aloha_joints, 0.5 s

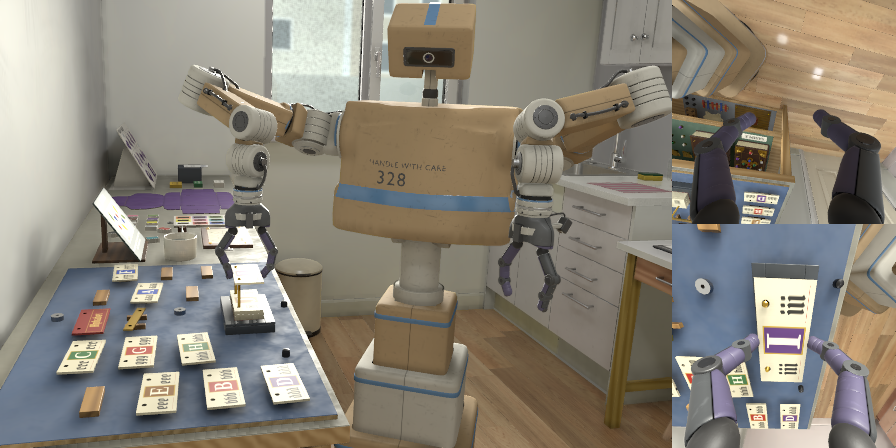R joints 121 44 -123 119 -70 12 41, 347 -310 115, 0 0 -100, -50 87 0, 54, tips 0 -36 146, 0 34 146. L joints 121 31 -117 107 -72 20 29, 388 247 151, 0 0 -100, 71 71 0, 68, tips 0 43 146, 0 -42 147. Torso joints 491. Base. Camera 1524 225 518, -94 -27 -22, -29 96 3
[2.106, 0.536, -2.043, 1.873, -1.255, 0.354, 0.505, 0.54, 0.000, 0.043, 0.146, 0.000, -0.042, 0.147, 2.104, 0.775, -2.142, 2.084, -1.226, 0.210, 0.721, 0.42, 0.000, -0.036, 0.146, 0.000, 0.034, 0.146, 0.491, 0.000, 0.000, 0.000]

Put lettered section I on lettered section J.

[2.106, 0.536, -2.043, 1.872, -1.255, 0.354, 0.505, 0.54, 0.000, 0.043, 0.146, 0.000, -0.043, 0.147, 1.986, 0.766, -2.168, 2.052, -1.166, 0.101, 0.703, 0.31, 0.000, -0.029, 0.145, 0.000, 0.023, 0.144, 0.491, 0.000, 0.000, 0.000]
